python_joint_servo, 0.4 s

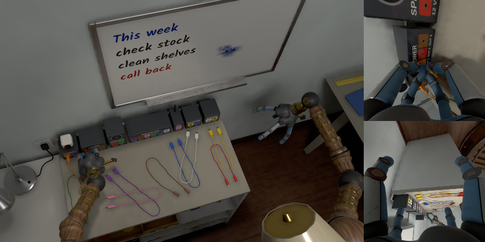R joints 61 57 -68 78 81 -91 -115, 744 -404 94, 9 49 -87, -59 73 35, 195, tips 0 -110 179, 109 0 179, 0 109 179, -109 0 179. L joints 63 87 -125 88 13 -26 140, 859 539 55, 79 9 -61, -34 -75 -56, 3, tips 0 16 177, 9 3 172, -3 -6 172, -18 -3 177. Torso joints 297. Base. Camera 67 357 1755, 44 -17 -88, -29 -96 4
right.servo_j([1.058, 1.002, -1.185, 1.353, 1.421, -1.592, -2.008])
right.gripper.move(0.195)
right.move_thumb(0.000, -0.110, 0.179)
right.move_index(0.109, 0.000, 0.179)
right.move_middle(0.000, 0.109, 0.179)
right.move_ring(-0.109, 0.000, 0.179)
left.servo_j([1.104, 1.520, -2.179, 1.530, 0.222, -0.461, 2.444])
left.gripper.move(0.003)
left.move_thumb(0.000, 0.016, 0.177)
left.move_index(0.009, 0.003, 0.172)
left.move_middle(-0.003, -0.006, 0.172)
left.move_ring(-0.018, -0.003, 0.177)
torso.move(0.297)
base.move(0.000, 0.000, 0.000)

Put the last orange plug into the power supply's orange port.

right.servo_j([1.057, 1.002, -1.185, 1.351, 1.420, -1.591, -2.010])
left.servo_j([1.095, 1.516, -2.178, 1.516, 0.230, -0.456, 2.437])
left.gripper.move(0.000)
left.move_thumb(0.000, 0.000, 0.167)
left.move_index(-0.004, 0.000, 0.163)
left.move_middle(0.000, 0.007, 0.163)
left.move_ring(0.004, 0.008, 0.162)
